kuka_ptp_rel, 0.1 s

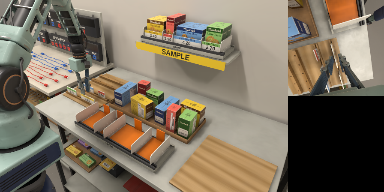R joints -25 48 11 92 -12 41 -48, 479 293 102, -1 -1 -100, -100 -1 1, 22. Torso joints 438. Base. Camera -111 -559 665, 67 52 -52, 61 -79 -1

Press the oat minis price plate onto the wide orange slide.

PTP_REL {A1 -0.05, A2 0.37, A3 -0.06, A4 -0.06, A5 -0.07, A6 -0.29, A7 0.06}
